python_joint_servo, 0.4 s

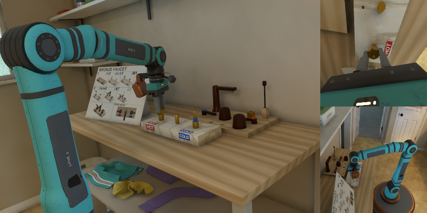R joints -23 -7 110 0 76 -93, 539 207 90, 1 0 -100, -90 -44 -1, 29. Base. Camera -113 -763 382, 54 81 -23, 81 -58 -11
arm.servo_j([-0.410, -0.121, 1.921, -0.001, 1.333, -1.620])
arm.gripper.move(0.029)
base.move(0.000, 0.000, 0.000)

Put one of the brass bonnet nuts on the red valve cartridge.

arm.servo_j([-0.410, -0.119, 1.927, -0.002, 1.328, -1.620])
arm.gripper.move(0.018)
